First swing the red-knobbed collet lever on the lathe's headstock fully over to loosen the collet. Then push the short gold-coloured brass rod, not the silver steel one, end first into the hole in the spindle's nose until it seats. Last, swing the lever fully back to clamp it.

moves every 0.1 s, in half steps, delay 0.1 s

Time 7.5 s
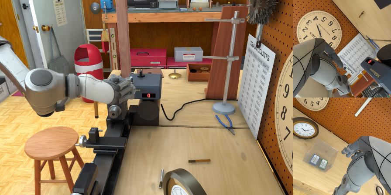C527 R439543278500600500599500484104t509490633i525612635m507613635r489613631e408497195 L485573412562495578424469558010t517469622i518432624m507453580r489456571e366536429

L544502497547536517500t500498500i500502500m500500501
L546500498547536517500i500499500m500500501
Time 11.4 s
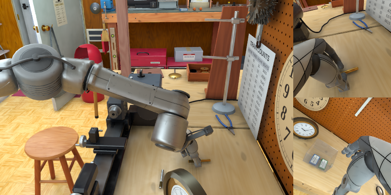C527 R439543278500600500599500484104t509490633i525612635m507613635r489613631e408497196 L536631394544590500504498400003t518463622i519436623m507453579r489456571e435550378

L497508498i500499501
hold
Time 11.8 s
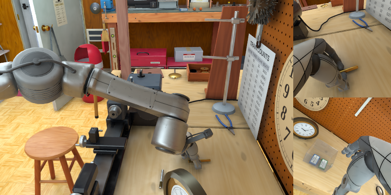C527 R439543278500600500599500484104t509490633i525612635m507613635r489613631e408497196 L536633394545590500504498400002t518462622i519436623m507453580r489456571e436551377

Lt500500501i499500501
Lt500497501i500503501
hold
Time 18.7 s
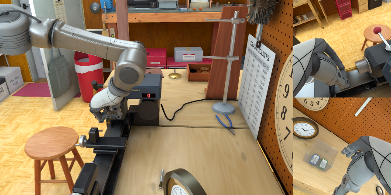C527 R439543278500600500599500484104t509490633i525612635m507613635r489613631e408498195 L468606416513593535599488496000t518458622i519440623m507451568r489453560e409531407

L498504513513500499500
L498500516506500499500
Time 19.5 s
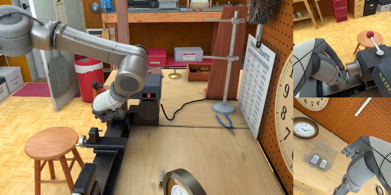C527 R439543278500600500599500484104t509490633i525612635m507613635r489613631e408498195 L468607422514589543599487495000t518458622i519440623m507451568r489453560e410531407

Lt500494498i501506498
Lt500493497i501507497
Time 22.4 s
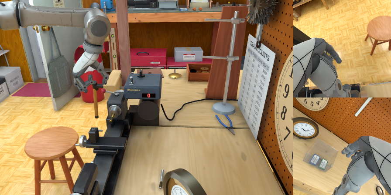C527 R439543278500600500599500484104t509490633i525612635m507613635r489613631e408498195 L450592449530593522592466519038t513487628i516411629m507453580r489457571e379525423

L494522478
L491512471
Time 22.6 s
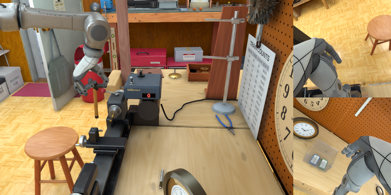C527 R439543278500600500599500484104t509490633i525612635m507613635r489613631e408498195 L450595448530593522592466519038t513487628i516411629m507453580r489457571e378526423

L491502464
L496498458
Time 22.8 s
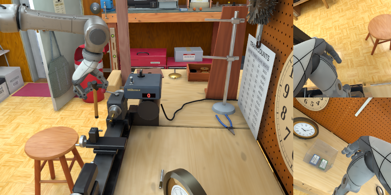C527 R439543279500600500599500484104t509490633i525612635m507613635r489613631e408498195 L449597445530593522592466520040t513488628i516411629m507453580r489457571e377525423

L500496458
L506496460500502500500t500499501
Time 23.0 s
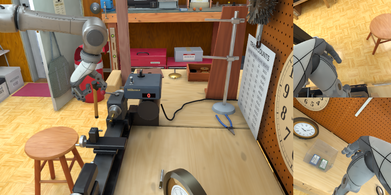C527 R439543278500600500599500484104t509490633i525612635m507613635r489613631e408498195 L449597441530593522592466520039t513488628i516411629m507453580r489457571e377525423

L510498463e517494493
L512498469
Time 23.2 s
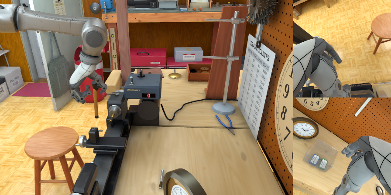C527 R439543278500600500599500484104t509490633i525612635m507613635r489613631e408498195 L450597437530593522592466520039t513487628i516411629m507453580r489457571e378525423

L513496475
L507498483t500501500
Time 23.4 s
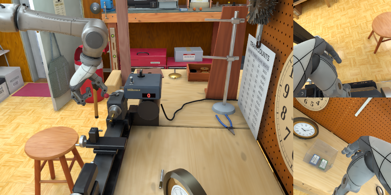C527 R439543278500600500599500484104t509490633i525612635m507613635r489613631e408498195 L451597435530593522592465519038t513486629i516411629m507453580r489457571e379524422

hold
hold
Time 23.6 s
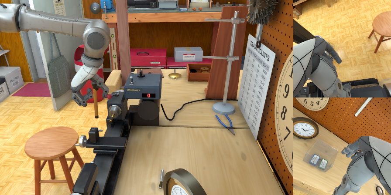C527 R439543278500600500599500484104t509490633i525612635m507613635r489613631e408498195 L452597433530593522592466519038t513486628i516411629m507453580r489457571e380524422

L498496499
L498494499t500502499
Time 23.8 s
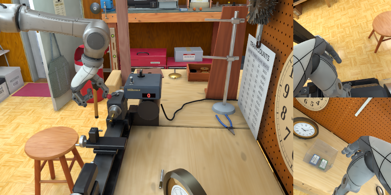C527 R439543278500600500599500484104t509490633i525612635m507613635r489613631e408498195 L452597433530593522592466519038t513486628i516411629m507453580r489457571e380524422

L497484498
L495468497
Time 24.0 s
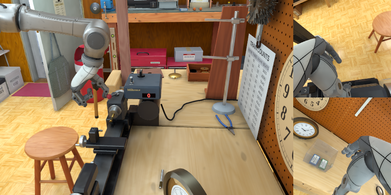C527 R439543278500600500599500484104t509490633i525612635m507613635r489613631e408498195 L452596433530593522592466519038t513487628i516411629m507453580r489457571e379524422

L494448491
L494432481
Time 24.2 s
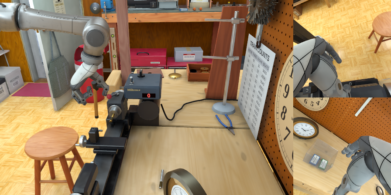C527 R439543278500600500599500484104t509490633i525612635m507613635r489613631e408498195 L452592433530593521592466519039t513488628i516411629m507453580r489457571e378523422

L495428469t500500501
L497432466
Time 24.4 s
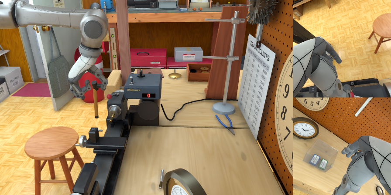C527 R439543278500600500599500484104t509490633i525612635m507613635r489613631e408498195 L451585431531593521592465519039t513488628i516411629m507453580r489457571e377522422

L497448473t500499500
L498466482
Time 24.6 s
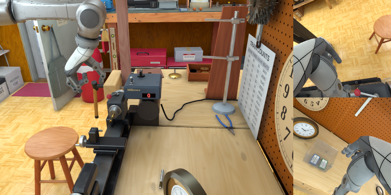C527 R439543278500600500599500484104t509490633i525612635m507613635r489613631e408498195 L451578427531593522592465519040t513488628i516411629m507453580r489457571e377521422

L499484492
hold
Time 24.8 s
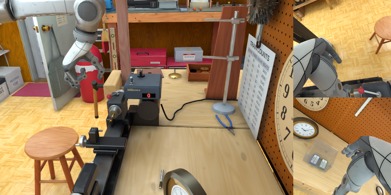C527 R439543278500600500599500484104t509490633i525612635m507613635r489613631e408498196 L451575426530593522592466519039t513487628i516411629m507453580r489457571e378521422

hold
hold
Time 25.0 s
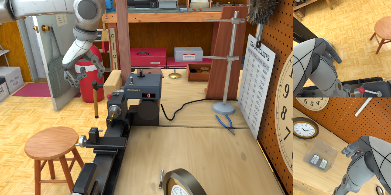C527 R439543278500600500599500484104t509490633i525612635m507613635r489613631e408498196 L451575426530593522592466519039t513487628i516411629m507453580r489457571e378521422

hold
hold
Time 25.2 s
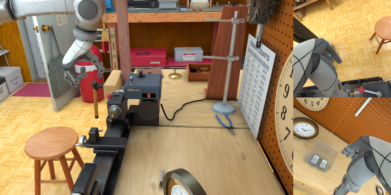C527 R439543278500600500599500484104t509490633i525612635m507613635r489613631e408498195 L451575426530593522592466519039t513487628i516411629m507453580r489457571e378521422

hold
hold
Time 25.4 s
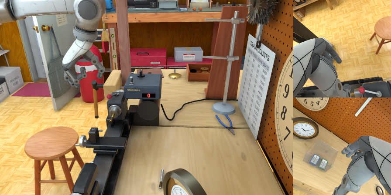C527 R439543278500600500599500484104t509490633i525612635m507613635r489613631e408498195 L451575426530593522592466519039t513487628i516411629m507453580r489457571e378521422

hold
hold
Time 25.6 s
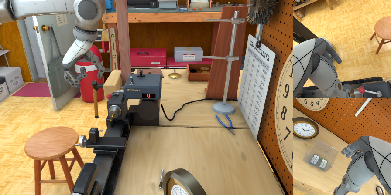C527 R439543278500600500599500484104t509490633i525612635m507613635r489613631e408498195 L451575426530593522592466519039t513487628i516411629m507453580r489457571e378521422

done
